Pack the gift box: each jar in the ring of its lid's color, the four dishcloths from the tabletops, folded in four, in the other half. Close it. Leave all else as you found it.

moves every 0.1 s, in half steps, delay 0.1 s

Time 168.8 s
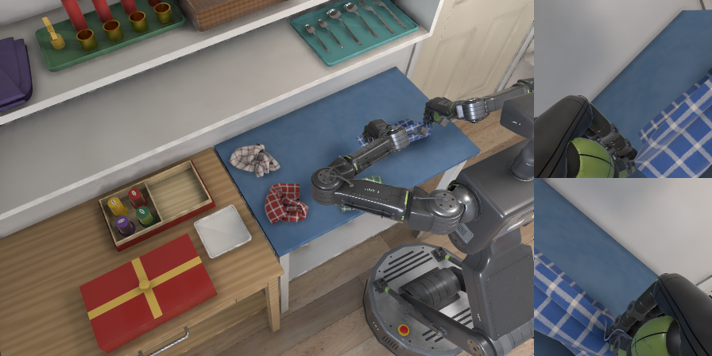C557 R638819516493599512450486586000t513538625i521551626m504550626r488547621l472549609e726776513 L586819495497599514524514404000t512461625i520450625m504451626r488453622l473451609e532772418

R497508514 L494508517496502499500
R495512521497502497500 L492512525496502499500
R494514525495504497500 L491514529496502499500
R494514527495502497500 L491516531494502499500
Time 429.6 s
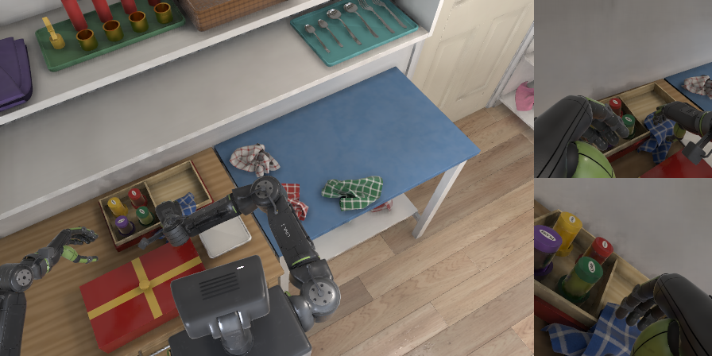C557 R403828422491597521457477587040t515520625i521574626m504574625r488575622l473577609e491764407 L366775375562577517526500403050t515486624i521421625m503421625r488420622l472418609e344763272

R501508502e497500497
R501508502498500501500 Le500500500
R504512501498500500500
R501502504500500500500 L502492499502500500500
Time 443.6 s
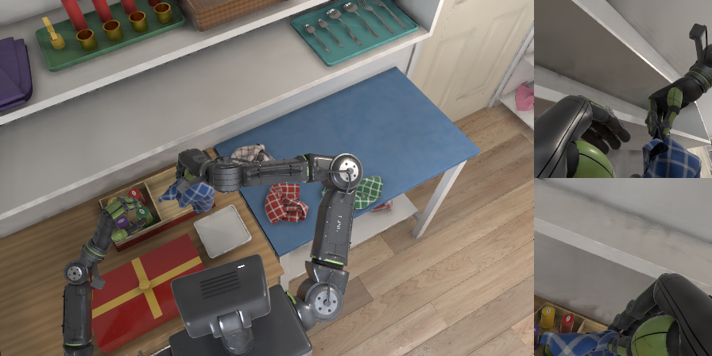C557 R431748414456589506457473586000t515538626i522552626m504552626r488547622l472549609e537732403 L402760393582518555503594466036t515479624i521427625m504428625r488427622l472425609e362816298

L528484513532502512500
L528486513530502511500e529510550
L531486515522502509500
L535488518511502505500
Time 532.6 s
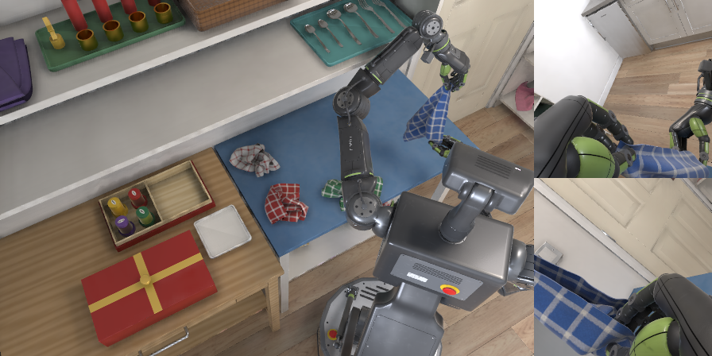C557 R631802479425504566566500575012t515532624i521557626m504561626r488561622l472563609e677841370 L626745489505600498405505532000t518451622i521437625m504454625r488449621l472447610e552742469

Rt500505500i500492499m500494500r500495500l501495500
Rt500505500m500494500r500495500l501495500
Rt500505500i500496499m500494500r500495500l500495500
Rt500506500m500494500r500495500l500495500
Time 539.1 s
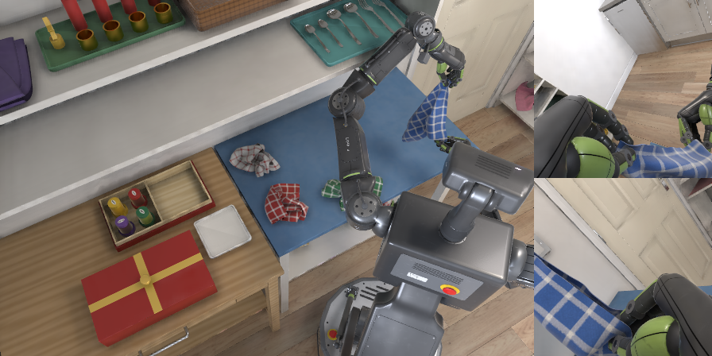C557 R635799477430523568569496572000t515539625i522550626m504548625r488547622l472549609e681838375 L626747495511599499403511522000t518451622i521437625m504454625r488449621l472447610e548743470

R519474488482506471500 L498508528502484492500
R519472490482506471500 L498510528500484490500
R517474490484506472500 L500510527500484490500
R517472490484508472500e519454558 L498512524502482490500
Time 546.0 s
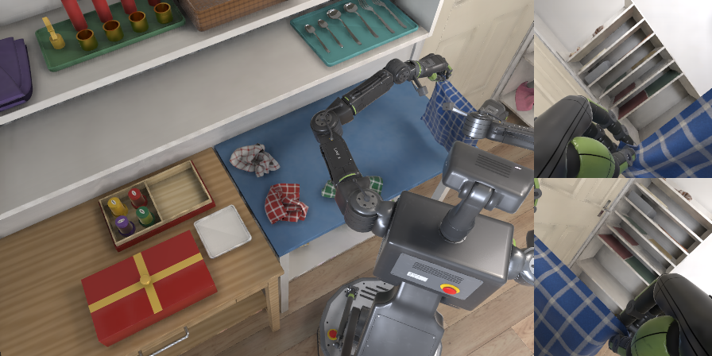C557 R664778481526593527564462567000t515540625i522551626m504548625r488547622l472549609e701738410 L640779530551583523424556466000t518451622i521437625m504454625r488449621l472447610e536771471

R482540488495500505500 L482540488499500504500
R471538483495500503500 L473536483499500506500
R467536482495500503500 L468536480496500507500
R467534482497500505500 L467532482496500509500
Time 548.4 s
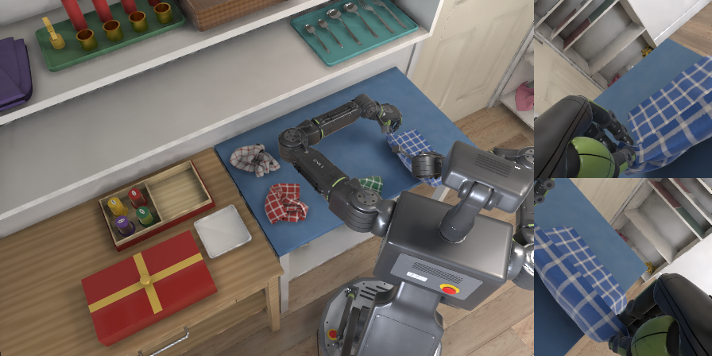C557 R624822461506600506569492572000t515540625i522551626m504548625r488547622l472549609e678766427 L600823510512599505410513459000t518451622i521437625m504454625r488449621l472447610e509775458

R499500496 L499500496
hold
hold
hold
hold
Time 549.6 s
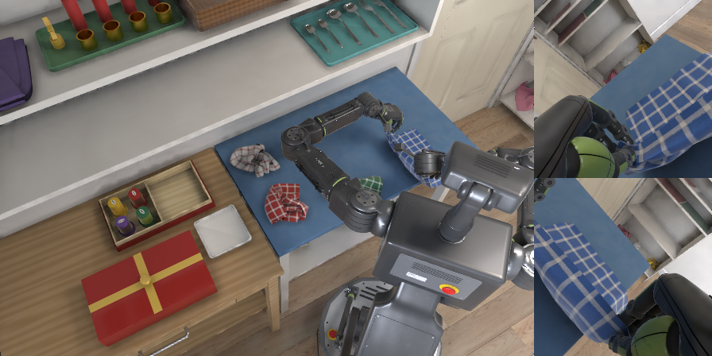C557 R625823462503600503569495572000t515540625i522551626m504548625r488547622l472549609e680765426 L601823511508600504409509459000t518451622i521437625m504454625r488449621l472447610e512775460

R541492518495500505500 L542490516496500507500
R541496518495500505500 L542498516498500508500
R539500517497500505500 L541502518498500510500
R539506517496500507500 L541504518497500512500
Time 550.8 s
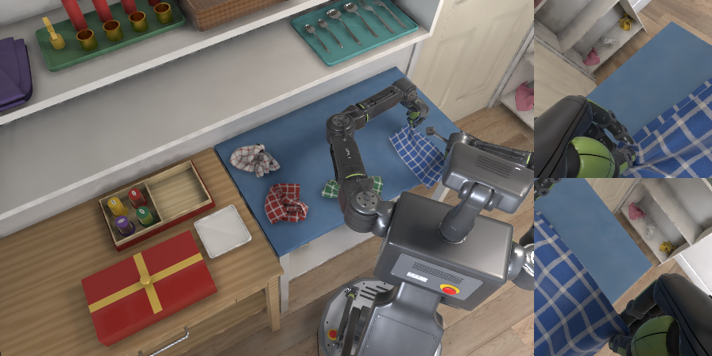C557 R650830474491599490568514572000t515540625i522551626m504548625r488547622l472549609e699767417 L626830523488599494410486459000t518451622i521437625m504454625r488449621l472447610e547776473

R528530513494500507500 L528530511496500509500
R526532510495500505500 L526534510496500507500
R521534507495500505500 L523534507498500508500
R517534506495500505500 L518532504498500508500
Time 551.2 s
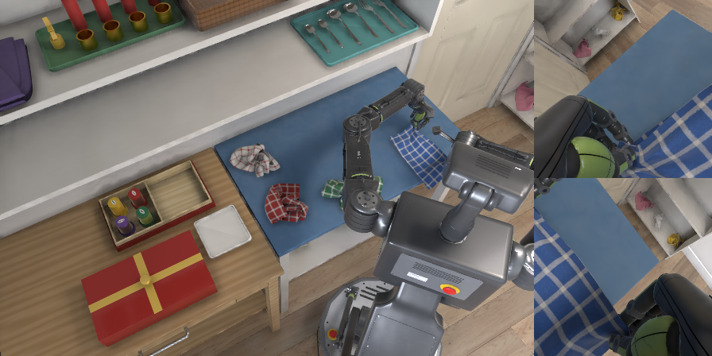C557 R656837477486598485568520571000t515540625i522551626m504548625r488547622l472549609e702771415 L631837525481598491411479460000t518451622i521437625m504454625r488449621l472447610e561778472

R511528505497500505500 L512526503
R506520501 L506520501500500502500
R502510500500500500500 L502510499501500502500
R500502498 L501502496
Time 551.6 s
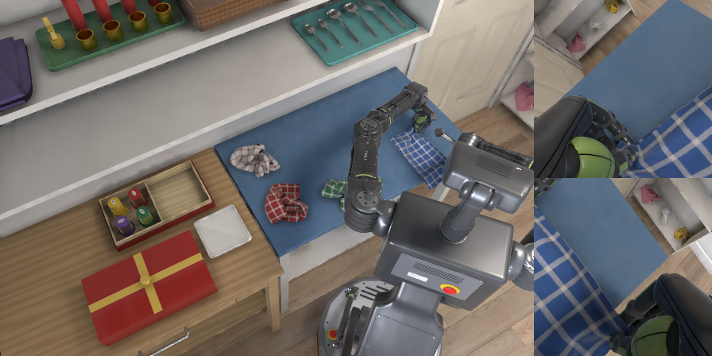C557 R658843478483597483567524570000t515540625i522551626m504548625r488547622l472549609e703775414 L634843526478597490411476460000t518451622i521437625m504454625r488449621l472447610e569781471

hold
hold
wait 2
R500498500 L498496500
hold
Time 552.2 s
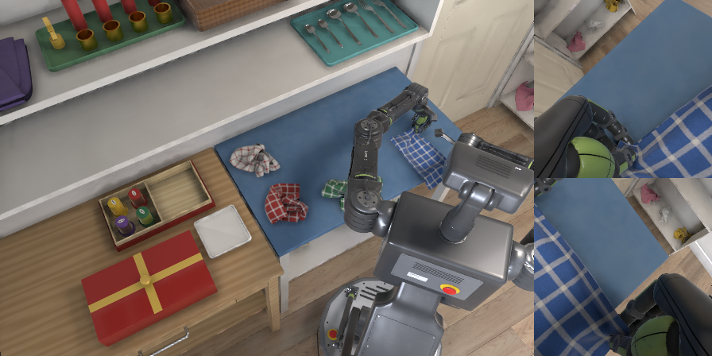C557 R658843478484597483567524570000t515540625i522551626m504548625r488547622l472549609e702775414 L634843526478597490412476460000t518451622i521437625m504454625r488449621l472447610e570781471

R498498500
hold
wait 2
Rt501511496i498492497m500499499r500502500l500502500 Lt498497499i500502499m500499500r500498501l500498500
Rt501500499i499503500m500508500r500508500l499509501 Lt497508501i500499500m500490501r500491501l500492500
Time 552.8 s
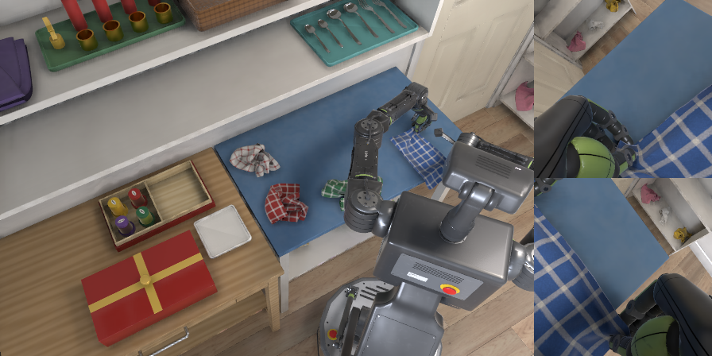C557 R658843478484597483567524570000t515540625i522551626m504548625r488547622l472549609e702775415 L634843527478597490412476460000t518451622i521437625m504454625r488449621l472447610e570781471

Rt500488499i499514500m500519501r499518500l499520501 Lt497521502i500495500m500482501r500484501l500487500
Rt501484500i499513499m500516500r500523502l500521500 Lt497525502i500495501m500477502r500487500l500485500
Rt501484500i499516499m500514500r500515500l501514499 Lt498521501m501484500r500491499
Rt500492501 Lt499510500r500495499l501493500
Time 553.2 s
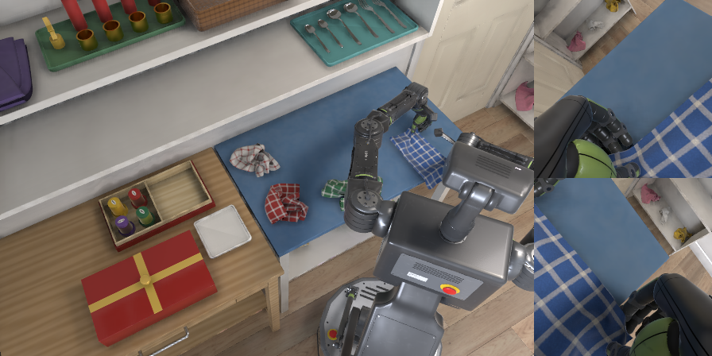C557 R658843478484597483567524570019t515529624i521562625m504565625r487567623l471569610e702775415 L634843527478597490412476460022t516470624i521432625m504435626r487434622l472433610e570781471

Rt500497500i500505500 Lt500503500m500498499
hold
hold
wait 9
R504482499502500499500 L502482499501500496500
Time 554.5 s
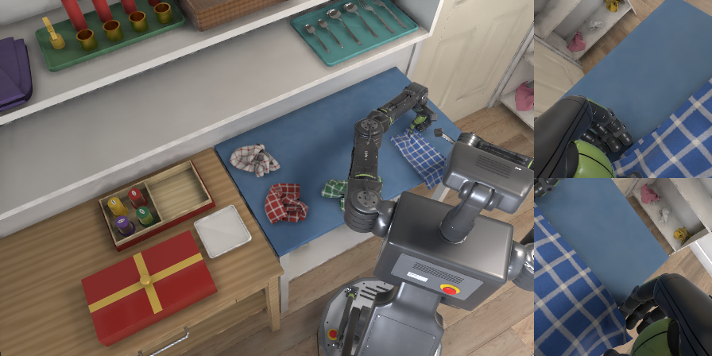C557 R658843478484597483567524570031t515524624i521569625m504570625r487570622l472571609e702775415 L634843527478597490412476460030t515476624i521431626m504430625r487431621l473428610e570781471

R508466500505500495500 L506468501502500492500e495482503
R506454499508500492500 L504454501505500489500
R500450498511500490500 L499448496507500487500
R493448494511500490500 L491446494507500487500
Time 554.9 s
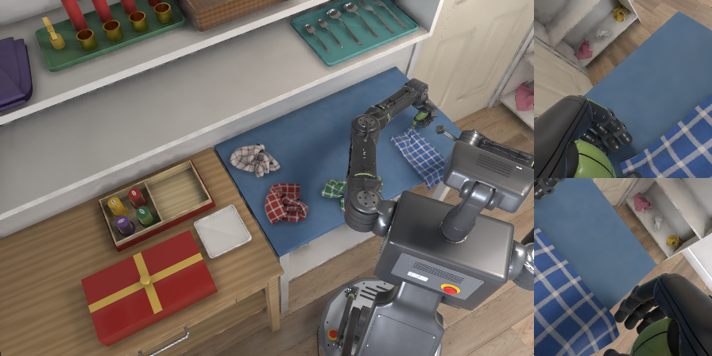C557 R659836479488598487568518571031t515524624i521569625m504570625r487570622l472571609e703772414 L635836527484598493410482460030t515476624i521431626m504430625r487431621l473428610e567778472

R488446491511500490500 L487446493505500487500
R482450488508500492500 L482450490505500489500
R478454487505500495500 L476452486502500492500
R475456484503500495500 L473454485501500494500
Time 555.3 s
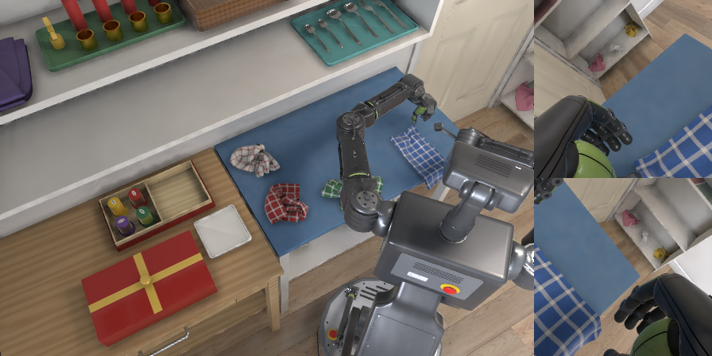C557 R656825477494600494569508572031t515524624i521569625m504570625r487570622l472571609e703766415 L632826526492600497409492459030t515476624i521431626m504430625r487431621l473428610e555775473

R471456483505500495500e483470510 L473456483501500494500
R469456483505500497500 L471456483503500495500
R473458483503500497500 L471456483503500495500
R475458484503500495500 L473456485501500494500e462482495
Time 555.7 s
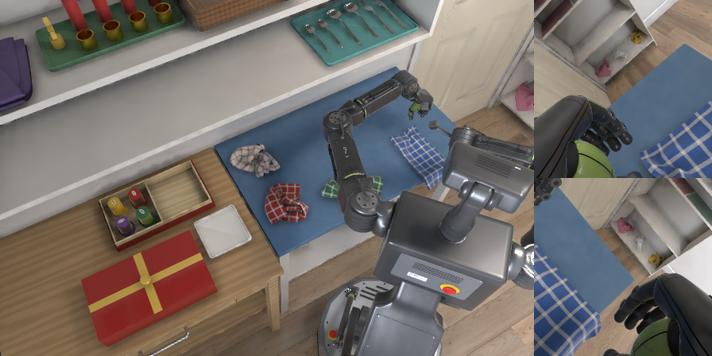C557 R650816474497600498569504572031t515524624i521569625m504570625r487570622l472571609e700761417 L626816523496600499409496459030t515476624i521431626m504430625r487431621l473428610e545772473

R475462484503500497500 L476462486501500496500
R480472487502500499500 L482470488501500496500
R488480491502500499500 L488480489
R495488495 L493488494
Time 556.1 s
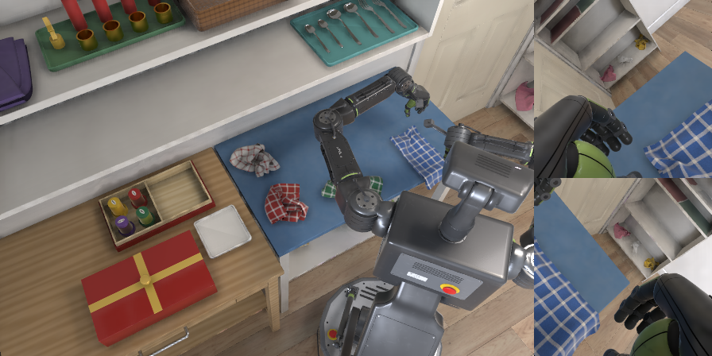C557 R645810472500600500569500572031t515524624i521569625m504570625r487570622l472571609e696756418 L621810521500600500409500459030t515476624i521431626m504430625r487431621l473428610e537769471

hold
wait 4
L501498496
hold
hold
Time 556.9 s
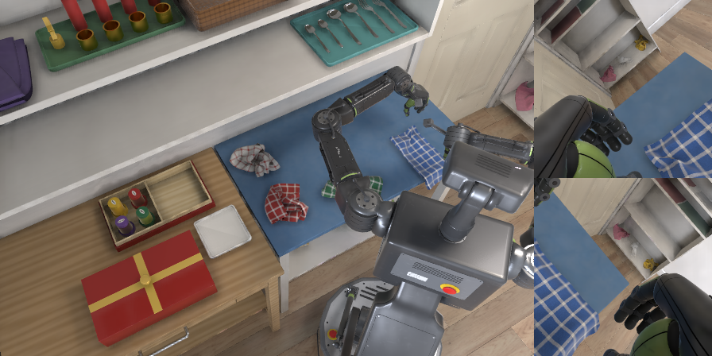C557 R645809472500600500569500572031t515524624i521569625m504570625r487570622l472571609e696756419 L621809520500600500409500459030t515476624i521431626m504430625r487431621l473428610e536769471

hold
B499496505
B498488513
L503496495 B496478524
B495469533
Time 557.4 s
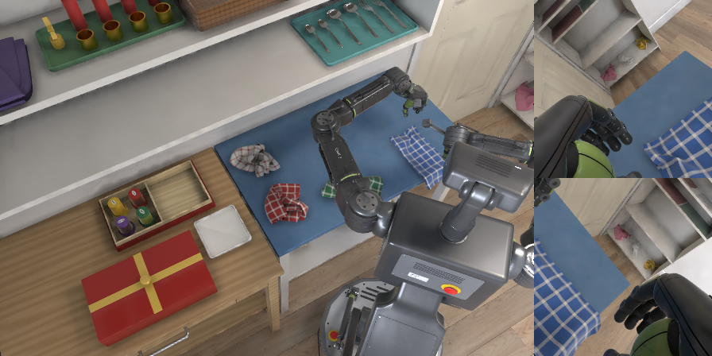C557 R644809472500600500568500574031t515524624i521569625m504570625r487570622l472571609e697756419 L619809520500600499410500457030t515476624i521431626m504430625r487431621l473428610e536769469

B494461541
B493454549
B492447557
B492442563
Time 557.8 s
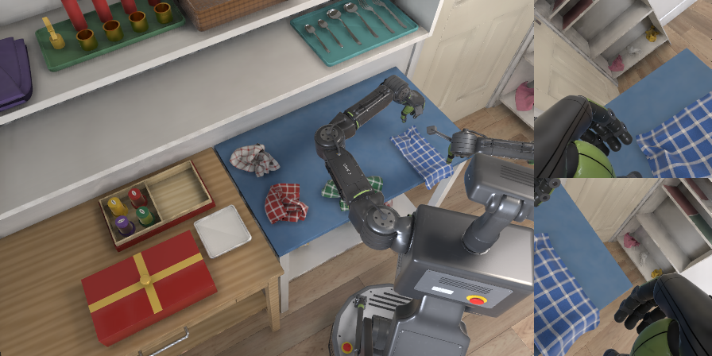C557 R646809467500600500559500581031t515524624i521569625m504570625r487570622l472571609e704756421 L615809512500600500415500447030t515476624i521431626m504430625r487431621l473428610e538769452

B491437569
B491433572
B491430575
B491429576
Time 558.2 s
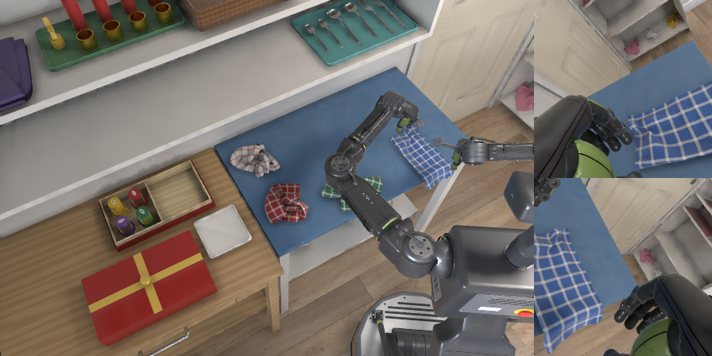C557 R647809461500600500541500591031t515524624i521569625m504570625r487570622l472571609e713756428 L608809499500600500428500431030t515476624i521431626m504430625r487431621l473428610e545769425

B491431575
B491432574
B492435571
B492438567
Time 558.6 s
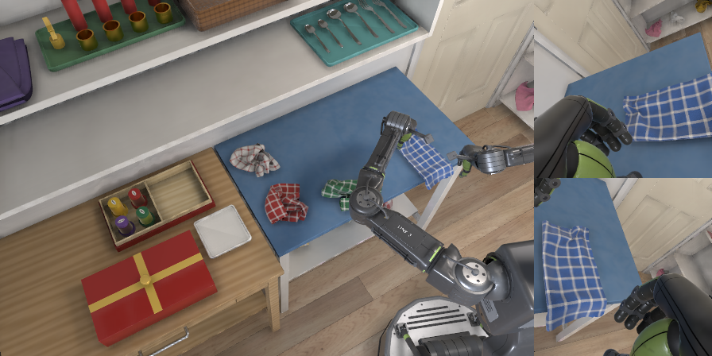C557 R651809455500600500520500598031t515524624i521569625m504570625r487570622l472571609e722756437 L605809483500600500445500417030t515476624i521431626m504430625r487431621l473428610e559769396

B492442562
B492448556
B493455548
B494463540
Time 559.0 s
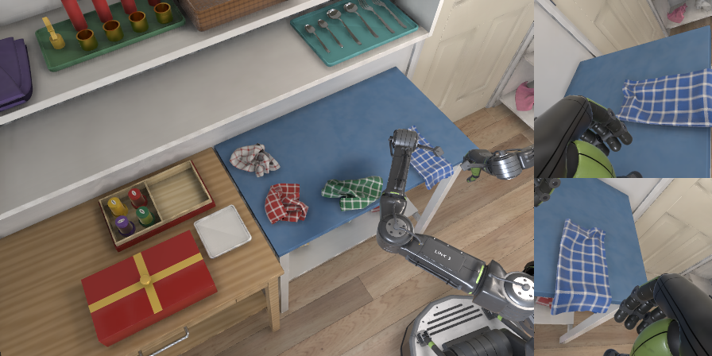C557 R655809450500600500501500600031t515524624i521569625m504570625r487570622l472571609e728756446 L605809470500600500462500408030t515476624i521431626m504430625r487431621l473428610e576769376

B495471532
B497480522
B498489512
hold
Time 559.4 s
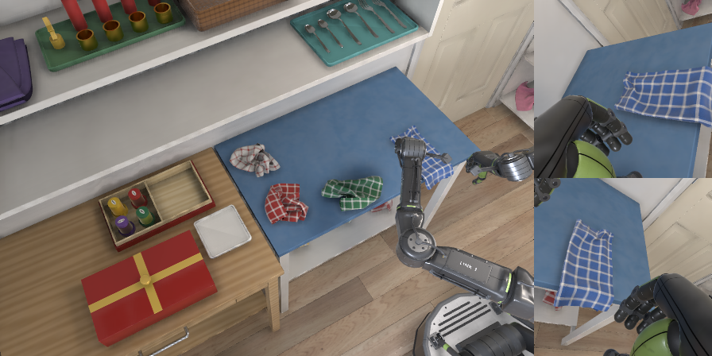C557 R658809449500600500491500600031t515524624i521569625m504570625r487570622l472571609e731756452 L606809463500600500471500404030t515476624i521431626m504430625r487431621l473428610e586769366

hold
hold
hold
hold
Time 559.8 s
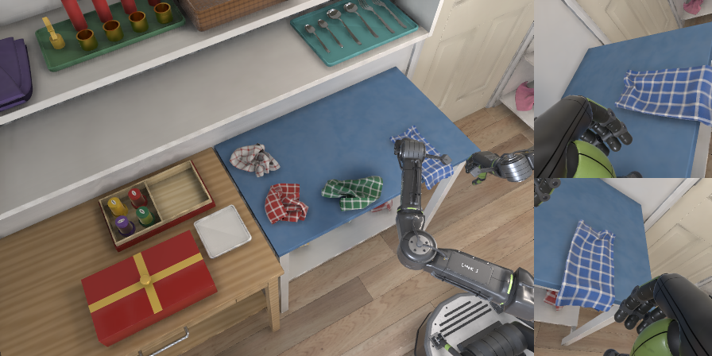C557 R657809448500600500490500600031t515524624i521569625m504570625r487570622l472571609e731756452 L605809462500600500472500404030t515476624i521431626m504430625r487431621l473428610e587769366

hold
hold
hold
hold
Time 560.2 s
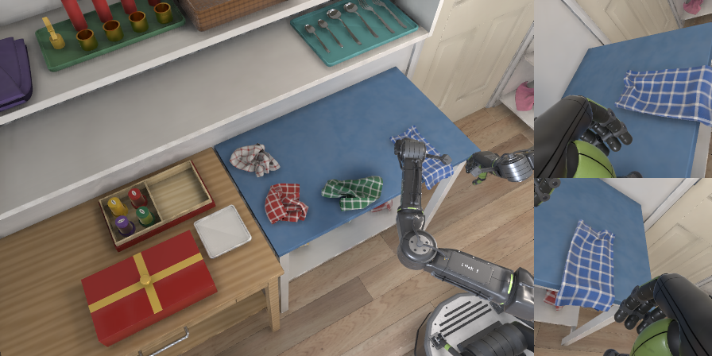C557 R658809448500600500490500600031t515524624i521569625m504570625r487570622l472571609e731756452 L605809462500600500471500404030t515476624i521431626m504430625r487431621l473428610e587769366

R508504502505496503500t500489500i500511500m500511500r500511500l500512500 L512502493502494499500t500510500i500489499m500490500r500489500l500489500
R513510505513490507500t500485500i500515500m500515500r500513500l501513500 L524508485507488496500t500515500i500485499m500485500r500486501l500488500
R520514511518486510500r500513500 L532514479510482494500i500486500m500487500r500486500
R522518513522484511500l501504500 L536516476512478493500r500493500l500494499
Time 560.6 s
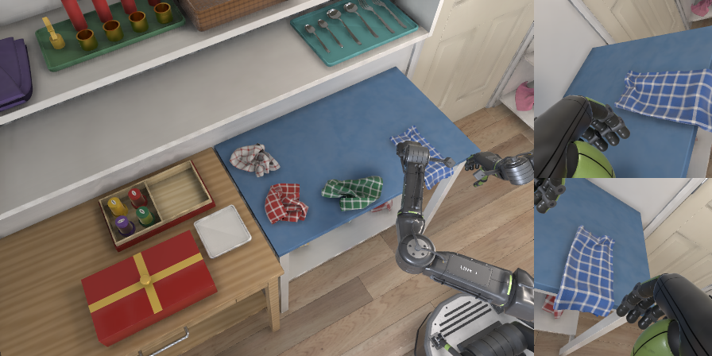C557 R659810449496600506486494599052t515514624i521581625m504581625r487580622l472582609e733756453 L608810460502600503477503403052t515486624i521420625m504419625r487420622l473418610e586770363

R522520513525482514500l500503500 L541520475512476493500
R522522511525482514500 L541520475512476493500l500497500
R522522513525482514500 L541520475512476491500
R522522513524482514500l500501500e536510506 L541520473512476491500
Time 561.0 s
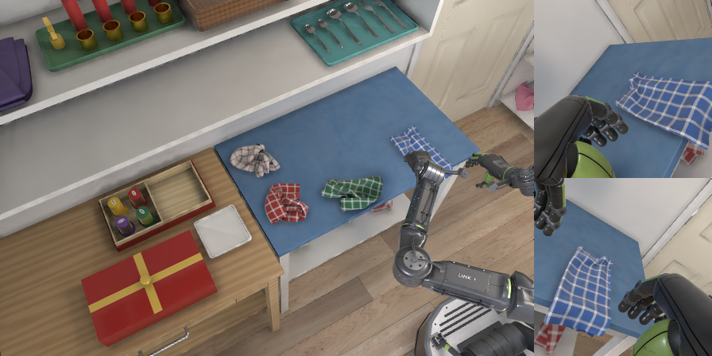C557 R662814453487597521476476594060t515509624i521584625m504585625r487584622l473586609e741759455 L615814456505599512493512401060t515491624i521415626m504416625r487415622l473414609e583773356

R522524513524482514500e537512507 L541522475512476491500
R520524513525482514500 L538522476514478491500
R518526512524484512500 L534526479516480493500
R516524510522484511500 L529528482517482496500
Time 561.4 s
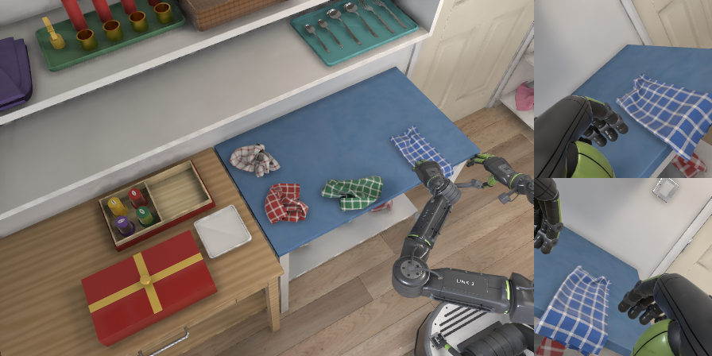C557 R666820457472589537466455582061t515509624i521584625m504585625r487584622l473587609e749762456 L624820451509597525513523404061t515491624i521415626m504416625r487415622l473413610e582778351

R516522510522486513500 L524524485522486501500
R514524509522488513500 L519520488529492507500
R512524509522490511500e510526500 L517520490530496511500e507546479
R510524509520490511500 L515522489532498512500e509546478
